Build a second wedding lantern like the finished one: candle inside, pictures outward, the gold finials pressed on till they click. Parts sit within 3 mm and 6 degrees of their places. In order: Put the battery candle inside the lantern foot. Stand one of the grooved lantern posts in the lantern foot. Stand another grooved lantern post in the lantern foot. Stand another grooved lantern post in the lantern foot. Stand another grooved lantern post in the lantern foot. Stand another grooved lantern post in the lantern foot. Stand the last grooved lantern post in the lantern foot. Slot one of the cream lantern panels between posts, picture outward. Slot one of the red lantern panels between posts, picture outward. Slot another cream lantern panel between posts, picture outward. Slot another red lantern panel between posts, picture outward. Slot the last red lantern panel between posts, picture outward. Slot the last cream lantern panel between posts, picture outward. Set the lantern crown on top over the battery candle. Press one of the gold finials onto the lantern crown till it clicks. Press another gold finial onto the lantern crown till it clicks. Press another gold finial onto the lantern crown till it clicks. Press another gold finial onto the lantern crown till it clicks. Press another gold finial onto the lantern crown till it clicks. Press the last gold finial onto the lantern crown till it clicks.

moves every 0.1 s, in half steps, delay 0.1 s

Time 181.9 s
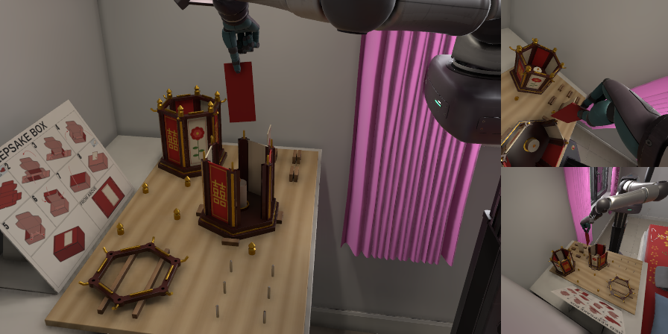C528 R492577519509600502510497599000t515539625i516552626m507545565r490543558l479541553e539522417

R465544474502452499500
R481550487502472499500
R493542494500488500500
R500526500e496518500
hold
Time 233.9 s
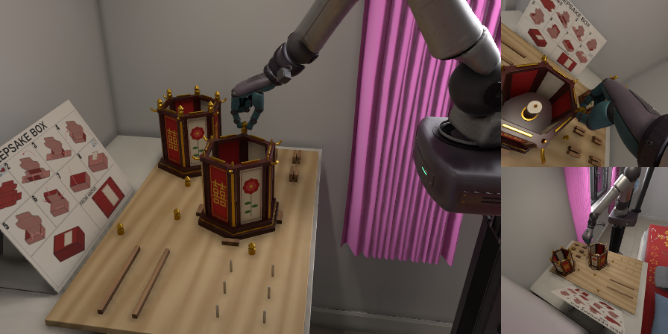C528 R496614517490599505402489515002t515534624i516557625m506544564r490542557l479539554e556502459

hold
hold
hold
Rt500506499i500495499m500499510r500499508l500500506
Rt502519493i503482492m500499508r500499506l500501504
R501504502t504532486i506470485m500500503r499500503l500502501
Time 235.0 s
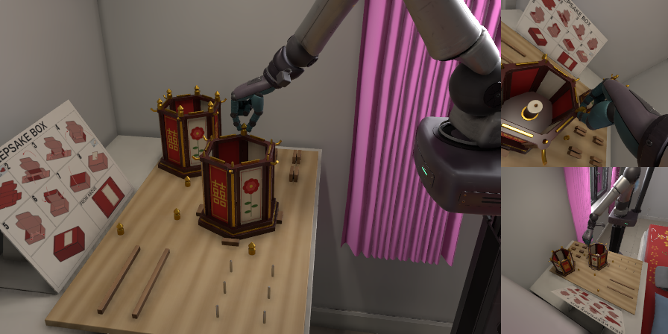C528 R496615518490599505402489515000t514536624i516557625m507543568r490540560l479539555e555504460

R501522502
R501526502t506534483m500501498r500501498l500501498
hold
hold
Rt505534483m500501498r500501499l500501499
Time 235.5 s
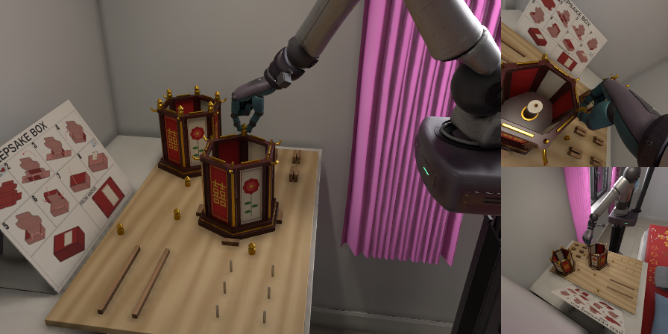C528 R496616518489599505402488515000t514536624i516557625m507544564r490542557l478541552e554504460

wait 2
R501516502
R501508502
R501500502
R501494502
R501492502
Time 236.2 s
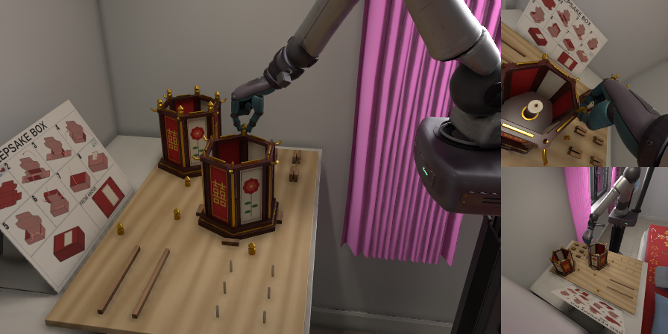C528 R496616517490599505402489515000t514536624i516557625m507545562r490543556l478542551e555504460

R503490501
hold
hold
hold
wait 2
R501496502t502518494i503482493
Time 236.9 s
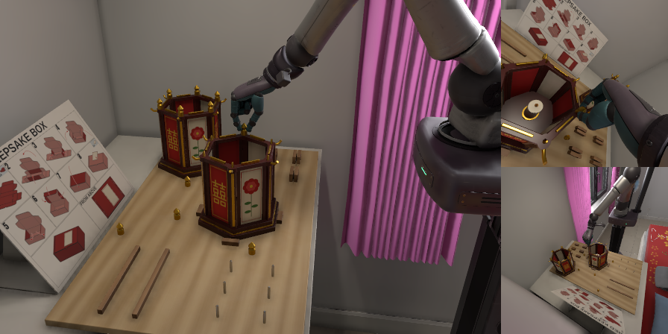C528 R496615517490599505402490515000t514536624i516557625m507545562r490543556l478542551e555503460

R501498502t499500500i500499500
Rt500498500i500502500
R503498501t500497499i499504499
Rt500491499i499510499m500500502r500499502l500499501
Rt501490500i499512500m500497504r500497503l501497503
Ri499509500m500499506r500498506l501498505
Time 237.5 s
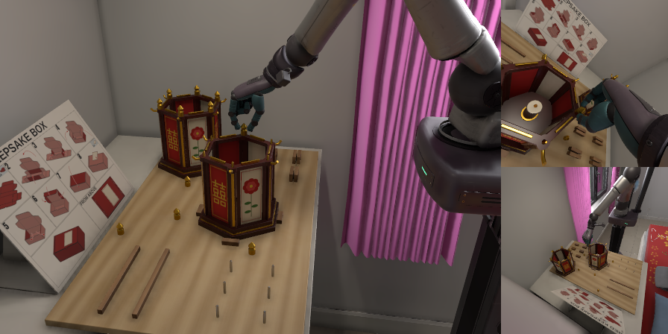C528 R496615518490599505402489515011t514529624i516564625m507545563r490542557l478541551e555503460

Rt501497501i500503501m500498508r500499504l501499503
Ri500499500m500500506r500500503l501500502
Rt500501500m500500505r500500502l500500502
R502502499t500501500r500500502
Rr500500502l500500502
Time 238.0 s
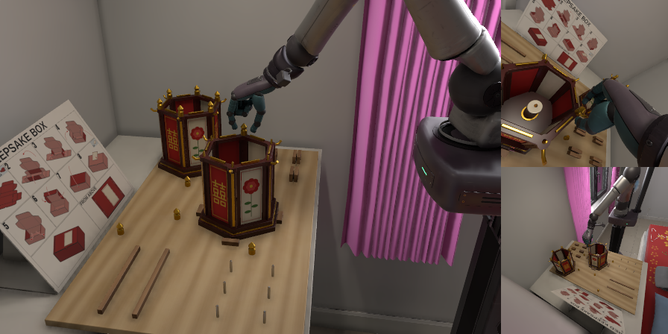C528 R496615518490599505402489515018t515524624i515570625m507543572r490540562l479539556e555503460

Rm499500501r500500502l501500502
Rr500500502
Rr500500502l500500502
Rl500500501
hold
R503490501
R503476501
R504464505
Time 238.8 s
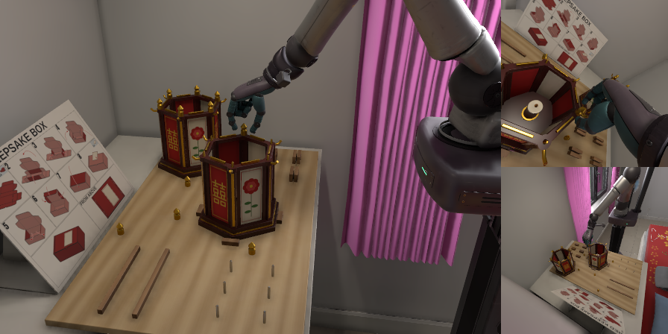C528 R496615517490599505402489515017t515524624i515570625m506543574r490540566l479539559e555503460

R507462512500496500500
R514482533497488499500
R525514561496476500500
R532558582495468498500e430560585
R534600588496466500500e413590606
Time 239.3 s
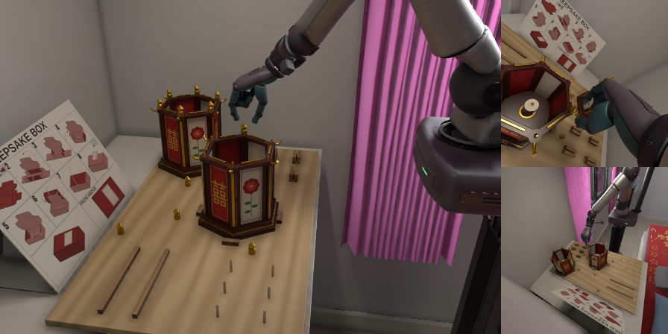C528 R497611522490599503401490510017t515524624i515570625m506543574r490540566l479539559e557502463

R530634574496470500500e411610611
R523658553498478501500e420622605
R516660532498486501500e433620586
R511646515e448610565
R507616506e463590545
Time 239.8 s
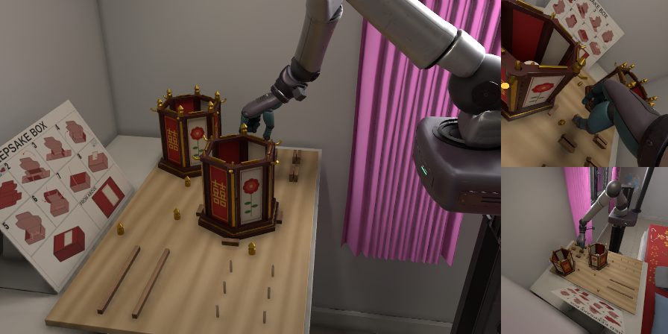C528 R502637536491600499401491490017t515524624i515570625m506543574r490540566l479539559e540523484

R504582500
R502550499
hold
hold
hold
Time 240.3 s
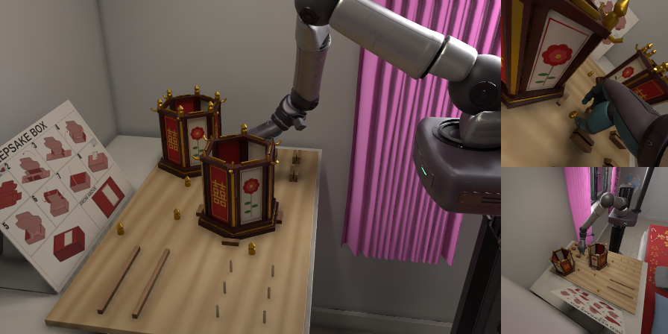C528 R503655536491600498401490489017t515524624i515570625m506543574r490540566l479539559e535536490

R502500499
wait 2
R502514499
R502530499
R501542502
R501542502
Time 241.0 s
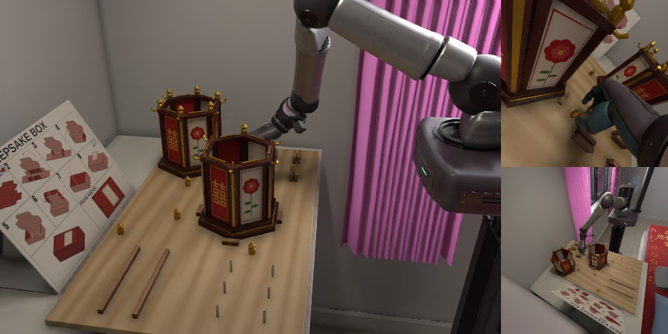C528 R503657536491600499401490489017t515524624i515570625m506543574r490540566l479539559e534538491

R503528501
R502514499
hold
hold
hold
